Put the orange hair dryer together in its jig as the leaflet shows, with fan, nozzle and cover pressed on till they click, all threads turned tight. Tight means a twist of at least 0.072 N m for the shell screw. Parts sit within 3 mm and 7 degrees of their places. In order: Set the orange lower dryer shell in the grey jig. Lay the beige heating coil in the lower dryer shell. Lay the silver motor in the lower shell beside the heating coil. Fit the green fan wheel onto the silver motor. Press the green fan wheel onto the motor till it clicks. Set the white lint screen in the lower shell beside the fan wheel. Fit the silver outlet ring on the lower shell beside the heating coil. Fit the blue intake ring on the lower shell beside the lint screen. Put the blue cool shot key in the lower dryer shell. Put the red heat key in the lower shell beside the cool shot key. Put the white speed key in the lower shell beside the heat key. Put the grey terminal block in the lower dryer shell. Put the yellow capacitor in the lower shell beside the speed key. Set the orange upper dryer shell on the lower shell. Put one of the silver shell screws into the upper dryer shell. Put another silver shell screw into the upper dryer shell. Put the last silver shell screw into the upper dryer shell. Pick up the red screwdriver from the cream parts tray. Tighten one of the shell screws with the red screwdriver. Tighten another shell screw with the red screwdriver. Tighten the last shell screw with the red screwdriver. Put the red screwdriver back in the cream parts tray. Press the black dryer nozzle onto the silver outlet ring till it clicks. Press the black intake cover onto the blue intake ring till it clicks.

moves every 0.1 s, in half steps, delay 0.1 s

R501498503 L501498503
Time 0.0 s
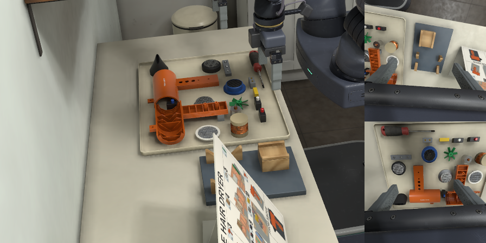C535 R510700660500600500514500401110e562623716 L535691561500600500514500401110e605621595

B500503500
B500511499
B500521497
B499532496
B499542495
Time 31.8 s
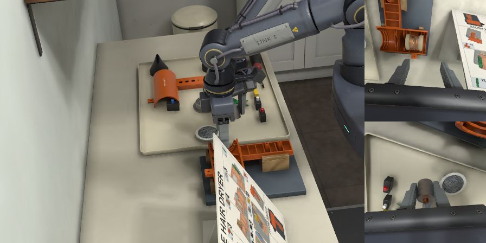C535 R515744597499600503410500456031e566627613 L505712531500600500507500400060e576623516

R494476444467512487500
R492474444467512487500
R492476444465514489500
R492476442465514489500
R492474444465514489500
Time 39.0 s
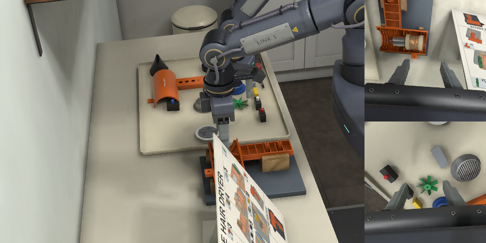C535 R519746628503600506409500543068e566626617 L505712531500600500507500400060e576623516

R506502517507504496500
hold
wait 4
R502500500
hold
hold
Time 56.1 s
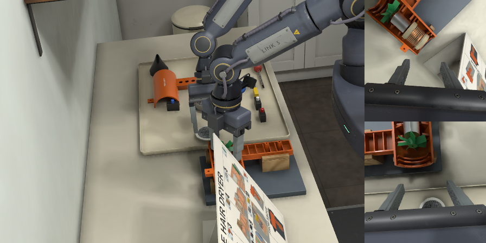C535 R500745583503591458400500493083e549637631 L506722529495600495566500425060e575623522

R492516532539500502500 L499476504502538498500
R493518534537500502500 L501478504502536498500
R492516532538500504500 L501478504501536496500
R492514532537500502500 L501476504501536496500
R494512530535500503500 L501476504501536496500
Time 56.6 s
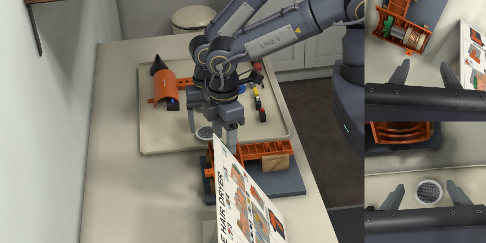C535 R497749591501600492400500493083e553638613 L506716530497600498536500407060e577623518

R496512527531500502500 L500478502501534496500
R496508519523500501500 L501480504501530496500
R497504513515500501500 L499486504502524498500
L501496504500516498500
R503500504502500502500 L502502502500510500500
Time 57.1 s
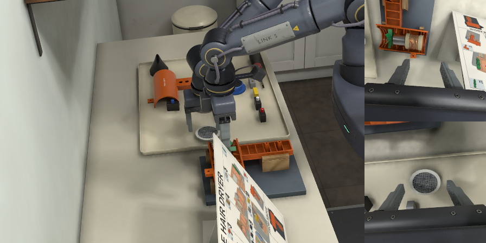C535 R496752596500599514400501493083e555644601 L505711530500600500510500400060e577623517

L502502502
R502498502
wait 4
L501500504
hold
hold
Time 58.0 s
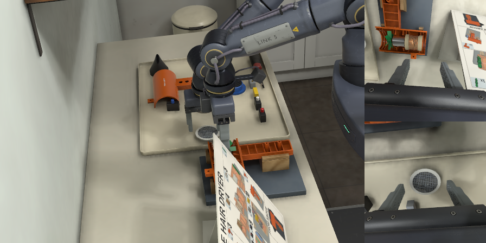C535 R496752596499599514400500493083e556644601 L505712531500600500507500400060e576623517

hold
R502514502
R502530502
R502534502 L502498502
R502528500
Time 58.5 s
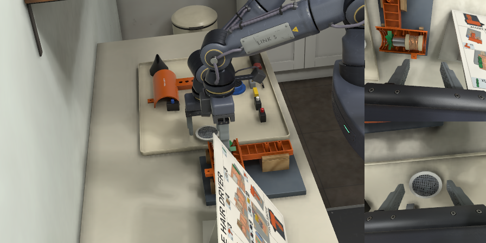C535 R496756596499599514400500493083e555646600 L505712531500600500507500400060e576623517

R502514500
hold
hold
R500498502500500500483
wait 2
R502498502
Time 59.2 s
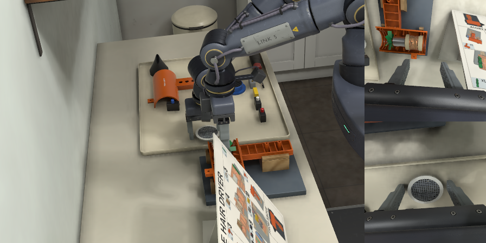C535 R496759596499599514400500493083e553648600 L505712531500600500507500400060e576623517

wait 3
R502498502500500500496
hold
hold
R502478500496500501500
R501460496494500499500
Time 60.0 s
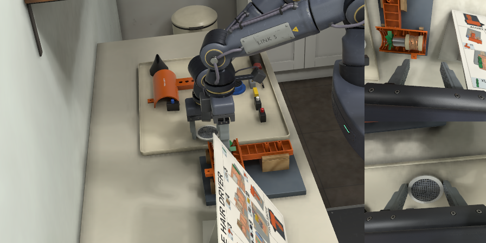C535 R496759596499599514400500493069e553648600 L505712531500600500507500400060e576623517

R504458489485500499500
R507472484477500499500
R510478478469500498500
R511482475465500497500
R509482474463500498500
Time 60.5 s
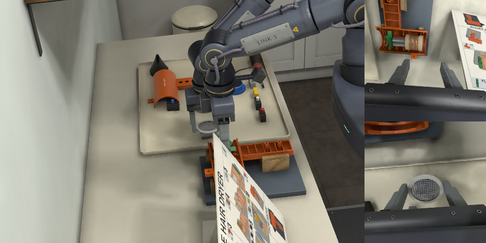C535 R497751593500600498400500493069e554640608 L505712531500600500507500400060e576623517

R509480474463500498500
R509478474463500498500
R511476473463500498500
R511476473462500496500
R509478474463500498500
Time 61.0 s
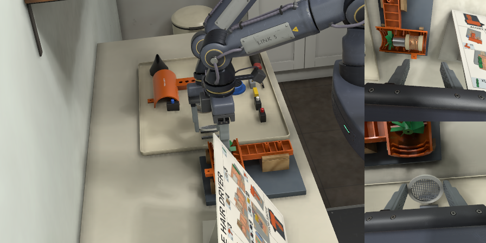C535 R499745585502593465400500493069e551636627 L505712531500600500507500400060e576623517

R509476474463500498500
R511476475463500498500
R509474476463500498500
R509474476462500496500
R511474475463500498500
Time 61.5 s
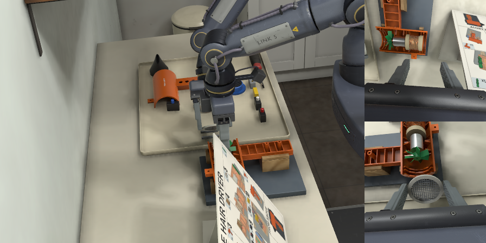C535 R501739578504576435400500493069e547639644 L505712531500600500507500400060e576623517

R511474475463500498500
R509474476463500498500
R509474476463500498500
R510476478463500498500
R510476480463500498500
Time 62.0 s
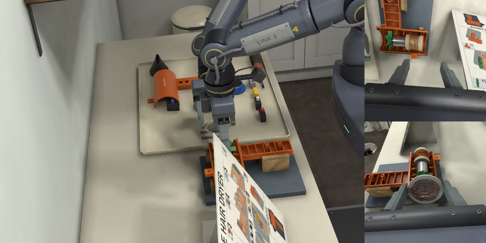C535 R503733571506550414400500493069e543648657 L505712531500600500507500400060e576623517

R510482480463500498500
R510490480465500497500
R507508484471500498500
R506522489477500499500
R505532493485500499500
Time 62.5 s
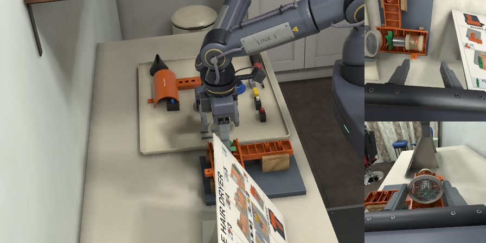C535 R505730566507520402400500493069e537663666 L505712531500600500507500400060e576623517

R504534497
R502522500
hold
hold
hold
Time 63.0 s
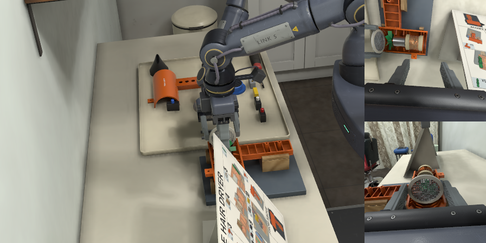C535 R505736565507514401400500493069e535672667 L505712531500600500507500400060e576623517

R504500499
R504504501
R502506502
R500506502
R502506500
R502506500
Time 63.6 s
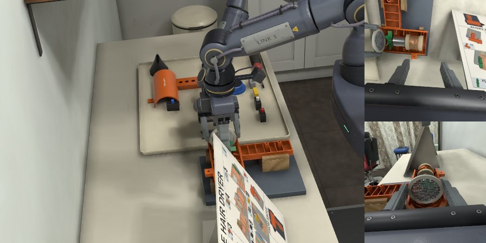C535 R506738565507514401400500493069e534673667 L505712531500600500507500400060e576623517

R502506500
R502506502
R502508502
R502508500
R502506500
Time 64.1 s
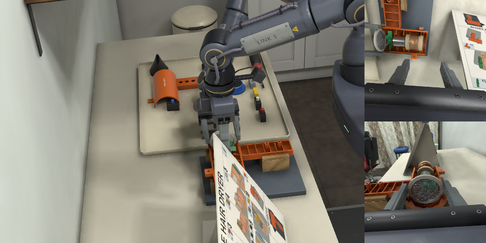C535 R506740565507514401400500493069e534675667 L505712531500600500507500400060e576623517

hold
hold
hold
R502498500500500500510
R502498500500500500508
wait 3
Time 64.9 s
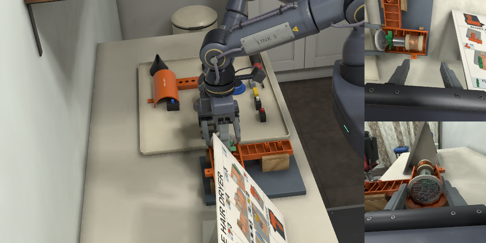C535 R506741565507514401400500493075e534675666 L505712531500600500507500400060e576623517

hold
hold
hold
R502478502
R502458502
R501450504504498501500
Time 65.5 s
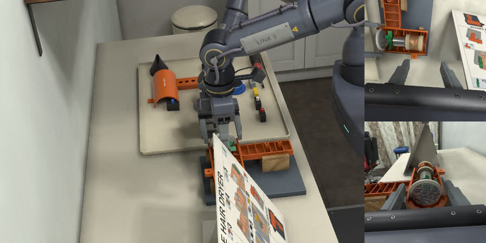C535 R506738565507514401400500493077e534674667 L505712531500600500507500400060e576623517

R500458510506496501500
R500476520513492501500
R500496531519488502500
R500508539523484503500
R499514545527482504491
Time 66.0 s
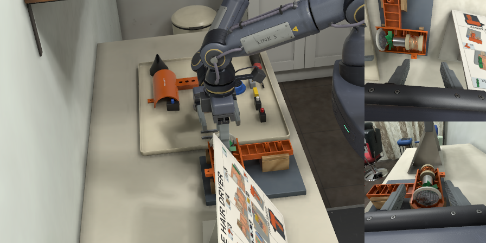C535 R505732570514525404401500486077e537662665 L505712531500600500507500400060e576623517

R498516549532480508500
R497516552532480508500
R497518554530480508500
R495518554531480510500
R495516554531480512500
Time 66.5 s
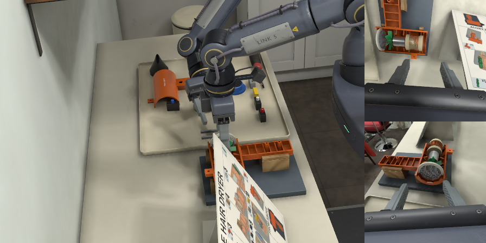C535 R504737584527552419405500468068e540653659 L505712531500600500507500400060e576623517

R497514552529482512500
R495514554529482512500
R495516554530480514500
R493516555528480515500
R493514555528480515500
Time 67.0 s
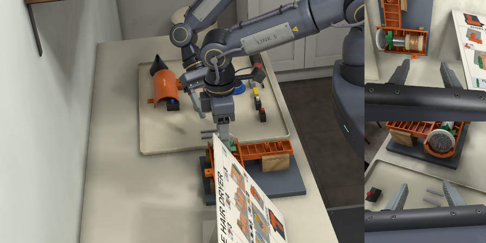C535 R502741599532575442412500452068e542648653 L505712531500600500507500400060e576623517

R493512555528480517500
R493512555526480519500
R493512553524482519500
R491512555524482519500
R491512553525480521500
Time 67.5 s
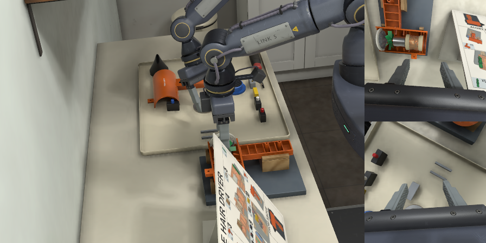C535 R500745613526591467422500437068e544643649 L505712531500600500507500400060e576623517

R489512555525480521500
R489510555523480522500
R489510553521482524500
R490510549519482523500
R489508545519484521500
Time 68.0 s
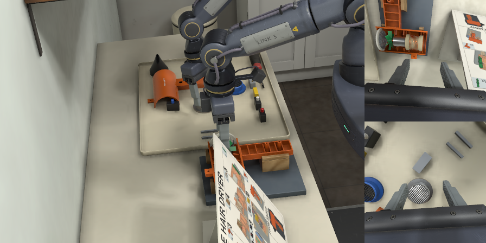C535 R496748628510599491435500424068e548638646 L505712531500600500507500400060e576623517

R491506535513488516500
R496504521508492511500
R499500513506496507500
hold
hold
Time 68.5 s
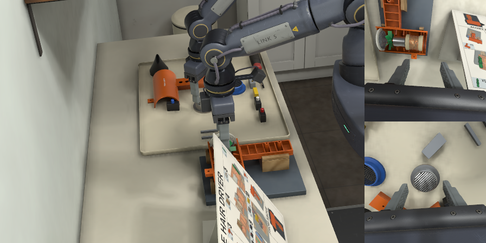C535 R494749635500600500441500419068e550636644 L505712531500600500507500400060e576623517

hold
R502502500500494500500
R502504500500488500500
R502506502500484500500
R502508502500482500500
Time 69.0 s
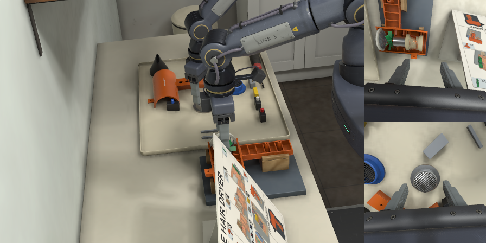C535 R494750634500600500446500416068e550636644 L505712531500600500507500400060e576623517

R502518502500484500500
R502528500500486500500
R502530500
R502526500
R502516500
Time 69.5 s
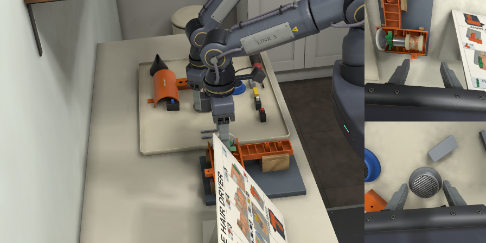C535 R494756635500600500456500410068e547639645 L505712531500600500507500400060e576623517

hold
hold
R502498502500500500481
hold
hold
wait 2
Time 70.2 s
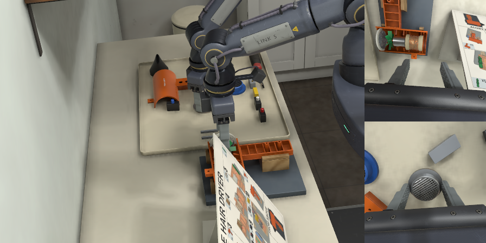C535 R495758635500600500456500410056e546640645 L505712531500600500507500400060e576623517

hold
hold
R500498500500500500496
hold
R502498500
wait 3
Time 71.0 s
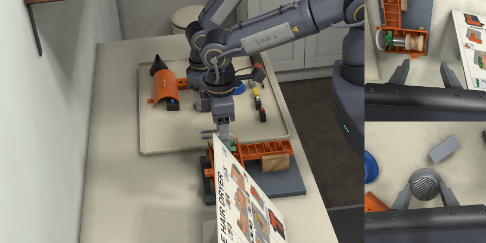C535 R494758635500600500456501410053e546640645 L505712531500600500507500400060e576623517

R502478500 L503494505500504500500
R502456500498498500500 L502490512498508502500
R502448491492496502500 L503492524499514504500
R505452483486492501500 L503500534499520506508
R509468474477488499500 L504504546502528508500
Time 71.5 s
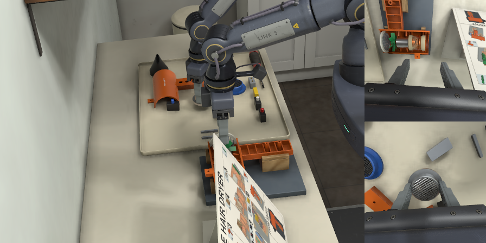C535 R495750633499600497458497409053e549637647 L505711534498600500499500400060e577623517

R510480467471486500500 L505504554502532510500
R511486463467484501500 L504504558502534510500
R510486461467484501500 L504504556502534510500
R510486461465482499500 L504506558502536510500
R512484459465482499500 L506506558504536509500
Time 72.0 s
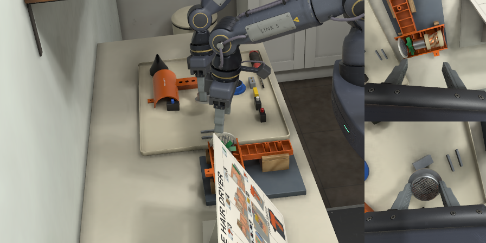C535 R497745624502595470471472409053e552636658 L506713549490599503469500405068e578622519

R512486461467484501500 L504504558504534509500
R512484459465484501500 L506506558506536509500
R512484461465482499500 L506506558506536509500e487508497
R513484463467482499500 L506504558506534507500
R513484463467484501500 L506504558506534507500
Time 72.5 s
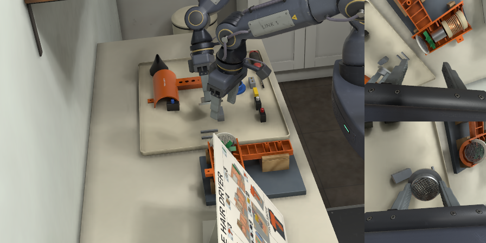C535 R500741613510582443485445418053e551643670 L507715565484598512440500420068e576622520

R515482462465484501500 L506504558508534509500
R513482463465482499500 L506506558508534507500
R513482463465482499500 L506506558508534507500
R515482462465482499500 L506504556509534506500
R515482462467484501500 L508502547509530504500
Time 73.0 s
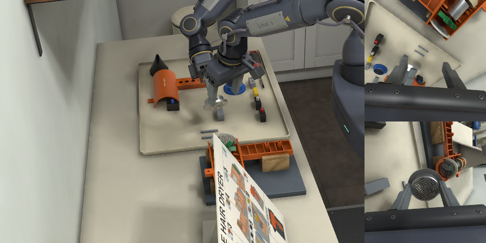C535 R502736603521560423497422438053e547654678 L508716581484596523418500443068e572625521

R515482462467484501500 L505502536507522503500
R513480465465482499500 L503502526502514502500
R513480467465482499500 L503500514502508502500
R515482466467484501500
R514482468469486500500 L504498497
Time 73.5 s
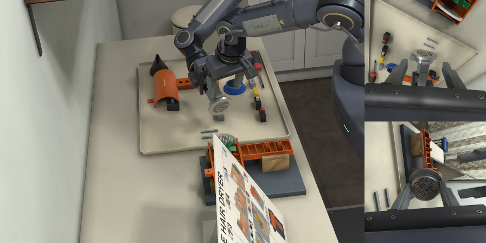C535 R506732594534534412504406466053e542667680 L508717588486595529410500456068e568628521

R513484473471486500500
R510488480480488500500
R507492484486492501500
R504494491492496500500
hold
